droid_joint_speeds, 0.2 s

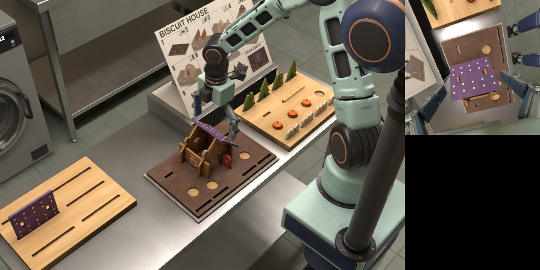R joints 30 35 39 113 -31 42 -62, 474 9 138, 0 1 -100, -100 3 0, 138. Torso joints 451. Base. Camera -288 825 1196, 50 -51 -70, -71 -71 0

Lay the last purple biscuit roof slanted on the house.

[0.07, -0.27, 0.26, -0.15, 0.42, 0.33, 0.01, 0.00, 0.000, 0.000, 0.000, 0.00]
